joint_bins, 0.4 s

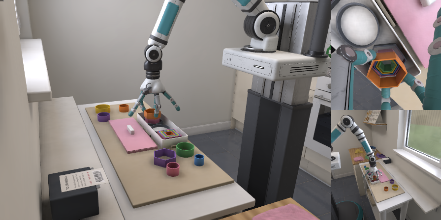R joints 17 41 117 0 22 75, 490 -131 73, 0 0 -100, -3 -100 0, 67, tips 0 -41 147, 110 -35 132, 24 34 147, -24 34 147, -107 -35 134. Torso joints 776. Base. Camera 931 947 496, -40 -85 -34, -91 41 2

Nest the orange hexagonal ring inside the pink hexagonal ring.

128 136 125 128 122 128 103 128 128 128 128 128 128 128 128 128 128 128 128 128 128 128 128 128 128 128
